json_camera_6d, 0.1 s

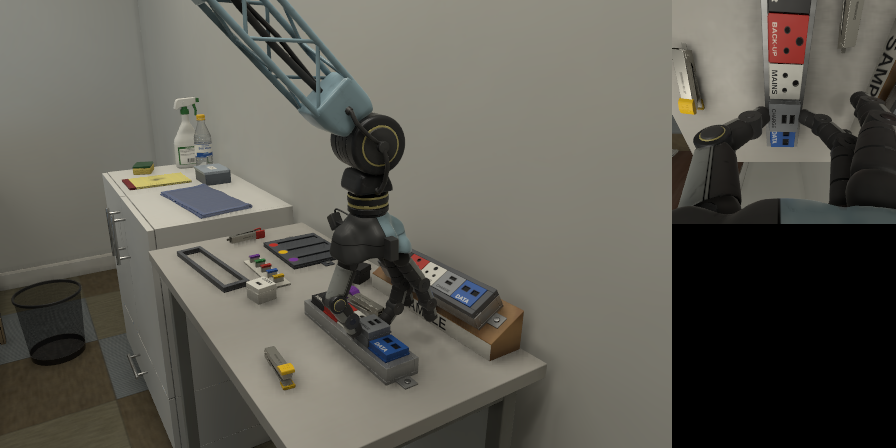R 53 147 816, 4 94 33, 86 -20 46, 35, tips 0 -30 176, 30 95 176, 0 28 178, -30 94 177. Camera 459, -1 -95 -32
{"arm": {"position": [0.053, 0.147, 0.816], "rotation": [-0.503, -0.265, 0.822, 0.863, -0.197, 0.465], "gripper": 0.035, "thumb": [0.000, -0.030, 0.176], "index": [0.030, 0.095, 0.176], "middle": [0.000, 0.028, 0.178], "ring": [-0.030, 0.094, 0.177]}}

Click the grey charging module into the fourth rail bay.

{"arm": {"position": [0.054, 0.152, 0.818], "rotation": [-0.503, -0.266, 0.822, 0.863, -0.197, 0.465], "gripper": 0.020, "thumb": [0.000, -0.013, 0.170], "index": [0.030, 0.095, 0.176], "middle": [0.000, 0.002, 0.168], "ring": [-0.030, 0.095, 0.176]}}
